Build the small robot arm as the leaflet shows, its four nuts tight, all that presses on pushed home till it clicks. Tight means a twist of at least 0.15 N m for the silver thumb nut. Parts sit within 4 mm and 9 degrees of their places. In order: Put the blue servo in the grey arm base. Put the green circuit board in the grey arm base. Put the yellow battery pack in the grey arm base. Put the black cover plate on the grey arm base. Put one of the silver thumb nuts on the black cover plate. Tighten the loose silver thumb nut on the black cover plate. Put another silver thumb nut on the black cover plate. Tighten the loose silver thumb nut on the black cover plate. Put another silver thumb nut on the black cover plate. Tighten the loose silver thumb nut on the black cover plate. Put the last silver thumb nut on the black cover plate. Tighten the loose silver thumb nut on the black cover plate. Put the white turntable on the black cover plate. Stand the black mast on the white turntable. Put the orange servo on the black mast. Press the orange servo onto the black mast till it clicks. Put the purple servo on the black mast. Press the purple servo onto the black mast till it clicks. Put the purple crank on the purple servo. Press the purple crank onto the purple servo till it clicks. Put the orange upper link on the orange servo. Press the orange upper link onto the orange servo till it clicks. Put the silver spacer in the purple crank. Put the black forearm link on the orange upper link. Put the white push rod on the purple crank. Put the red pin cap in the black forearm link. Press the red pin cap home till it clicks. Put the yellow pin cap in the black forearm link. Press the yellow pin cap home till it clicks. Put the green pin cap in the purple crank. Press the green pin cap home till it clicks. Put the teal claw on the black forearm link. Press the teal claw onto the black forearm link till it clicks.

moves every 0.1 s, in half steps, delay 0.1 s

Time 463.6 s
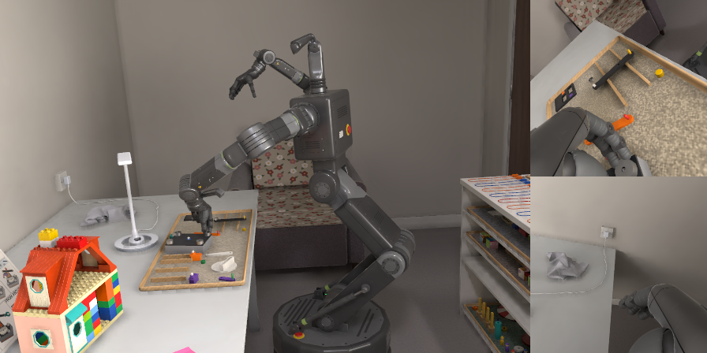C515 R467560867489591460404500528096t515488623i521606624m504606625r487607622l472604602e557562903 L434666695500600500488500401017t516471624i524439625m507440625r490457556l478458551e487577647

L499498501500540500500
L499496501500538500500
L499496501500538500500
L499498501500538500500
L499498501500540500500
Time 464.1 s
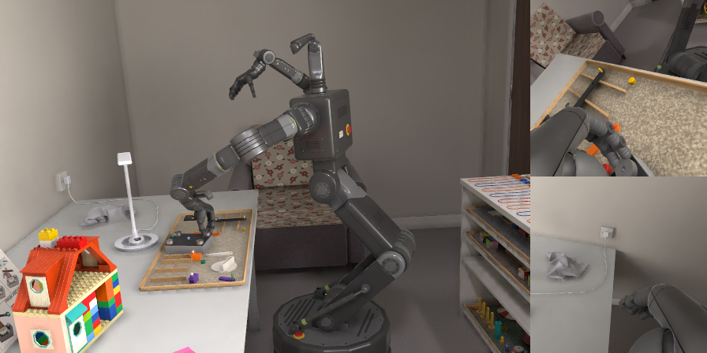C515 R467560867489591460404500528096t515488623i521606624m504606625r487607622l472604602e557562903 L434666695500600500452500412017t516471624i524439625m507439625r490457556l478458551e482580650

L497496503499540501500
L499496504499540501500
L497496503500538500500
L499498501499538499500t498484495i498510497m499508497l500500499
L499498501497540500500
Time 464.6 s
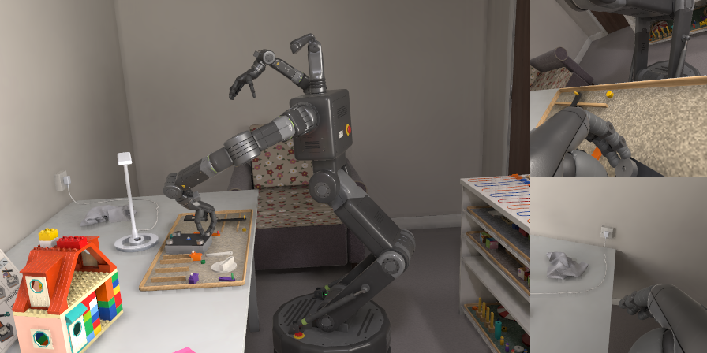C515 R467560867489591460404500528096t515488623i521606624m504606625r487607622l472604602e557562903 L434666695500600500425500434017t516470624i524439625m507439625r490457556l478458551e476583654

L499496501499540501500
L499498501500540500500e478500518
L499498501500540500500
L499496501499540501500
L500498503499538501500
